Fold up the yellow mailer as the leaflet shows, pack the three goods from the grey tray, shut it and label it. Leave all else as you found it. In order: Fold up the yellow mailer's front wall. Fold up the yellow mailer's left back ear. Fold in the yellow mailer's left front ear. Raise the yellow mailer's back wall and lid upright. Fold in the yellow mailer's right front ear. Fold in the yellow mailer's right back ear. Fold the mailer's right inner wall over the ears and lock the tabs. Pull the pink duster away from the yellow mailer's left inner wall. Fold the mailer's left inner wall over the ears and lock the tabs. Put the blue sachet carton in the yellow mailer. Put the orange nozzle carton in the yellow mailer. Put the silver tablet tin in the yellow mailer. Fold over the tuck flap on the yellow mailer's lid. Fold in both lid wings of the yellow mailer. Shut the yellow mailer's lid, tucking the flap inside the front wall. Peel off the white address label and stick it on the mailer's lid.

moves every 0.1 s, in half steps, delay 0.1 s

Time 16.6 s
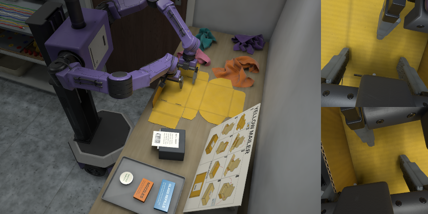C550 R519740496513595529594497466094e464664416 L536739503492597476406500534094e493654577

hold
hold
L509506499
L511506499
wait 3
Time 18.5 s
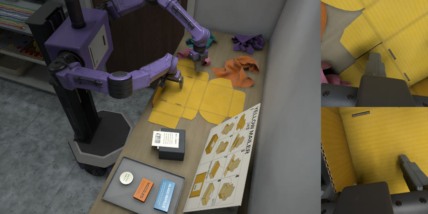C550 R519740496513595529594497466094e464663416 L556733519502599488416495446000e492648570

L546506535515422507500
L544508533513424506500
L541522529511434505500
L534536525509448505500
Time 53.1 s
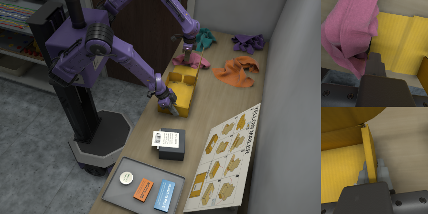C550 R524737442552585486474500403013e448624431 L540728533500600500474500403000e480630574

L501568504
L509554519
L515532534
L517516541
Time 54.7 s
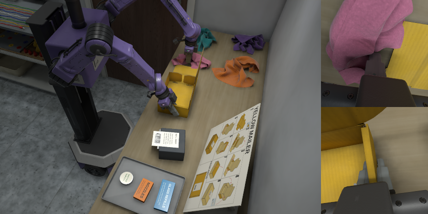C550 R524737442551585486474500403013e448624432 L544738543500600500474500403000e484636578

L501514482
hold
hold
hold
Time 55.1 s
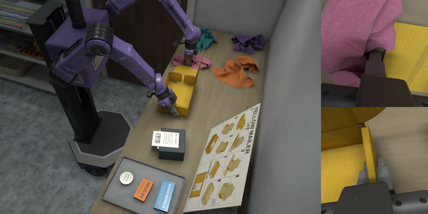C550 R524737442551585486474500403013e448623431 L544740540500600500474500403000e485637576

hold
hold
L501500498
L499498497
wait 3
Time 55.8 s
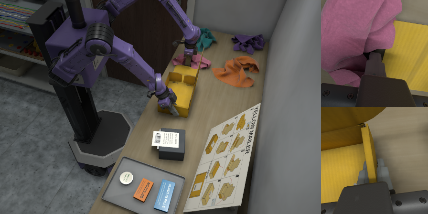C550 R524737442551585486474500403013e449623432 L543740540500600500474500403000e485637576

L501484496500500500540
L495466494500500500540
L479450494500500500540
L457448497500500500520
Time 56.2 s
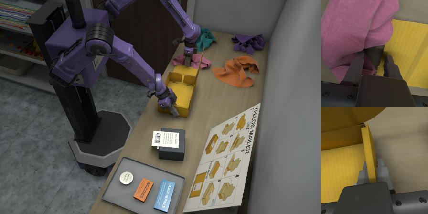C550 R524737442551585486474500403013e448623431 L543736540500600500474500403054e484635576

L434460503
L422480509
L430512510e470474522
L451536508
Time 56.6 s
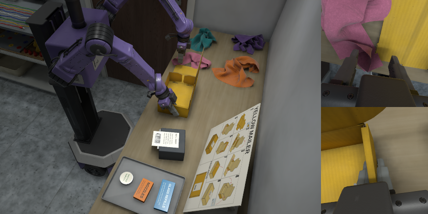C550 R524737442551585486474500403013e449624432 L530730541501600500474500403060e475625580

L475550505
L489550501
L498540499
L501530498
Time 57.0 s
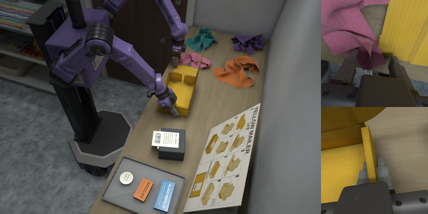C550 R524737442551585486474500403013e448623432 L526738541500600500474500403060e477627580

L503518499
hold
hold
hold
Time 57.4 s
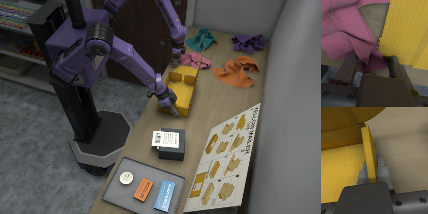C550 R523737442551585486474500403013e448623432 L526740541500600500474500403060e478628579

hold
L503502499500500500493
L502502501
L503502503500500500493
hold
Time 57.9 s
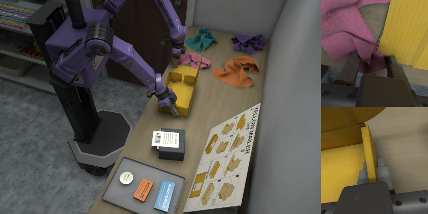C550 R523737442551585486474500403013e448623432 L526740542500600500474500403046e478628579

L505502504500500500493
L505502504
L507502511500500500493
L509500519
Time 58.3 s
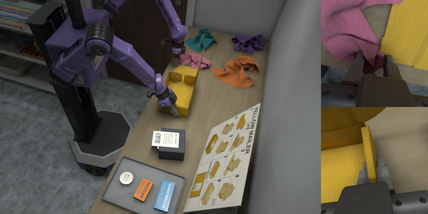C550 R523737442551585486474500403013e448623432 L526740542500600500474500403032e478628580

L512498529502500501493
L514498536
L518498543500500500493
L523498549
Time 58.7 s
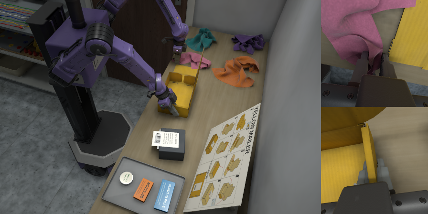C550 R523737442551585486474500403013e448623432 L528740549500600500474500403019e477629584

L525496554500500500493e496514541
L525498554
L523498547502500501496
L518500537
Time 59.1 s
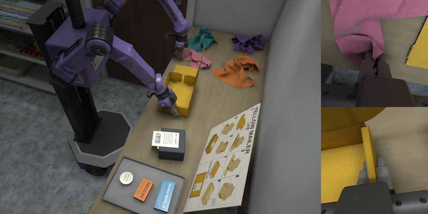C550 R523737442551585486474500403013e449623432 L532739558500600500474500403007e476631591

L512500521500500500497
hold
hold
hold
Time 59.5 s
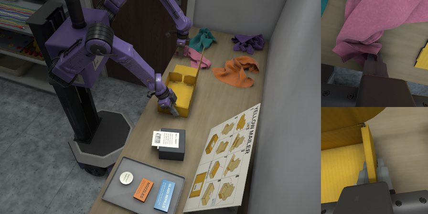C550 R523737442551585486474500403013e449623432 L534739561500600499474500403003e476631592

L503502499502500501497
L503502499502500501517
hold
hold
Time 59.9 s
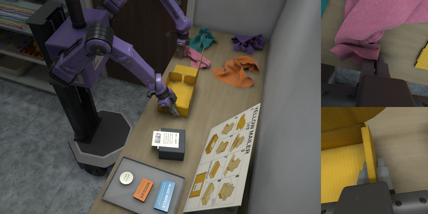C550 R523737442551585486474500403013e448623432 L534739561500600500474500403020e476631592

hold
L501492496
L502476492
L510458482
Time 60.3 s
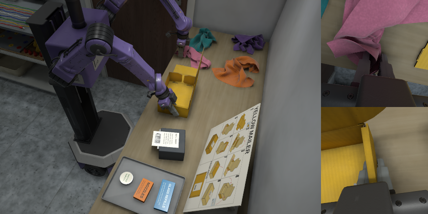C550 R523737442551585486474500403013e448623432 L534738561500600500474500403020e476631592

L520444469
L540448452
L561466433
L577490421499500502500
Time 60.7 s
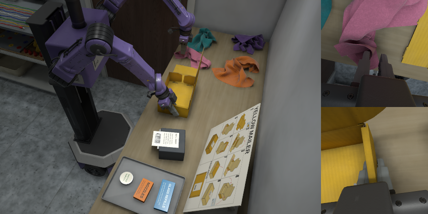C550 R523737442551585486474500403013e449624432 L538729556500600500474500403020e475628589

L587506416e559552430
L577522427
L558542449
L535558473
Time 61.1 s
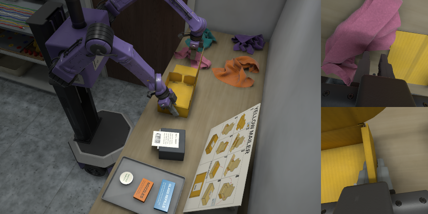C550 R523737442551585486474500403013e448623432 L552731541499600500474500403020e486638575

L520562489
L511552497
L506536502
L504522501
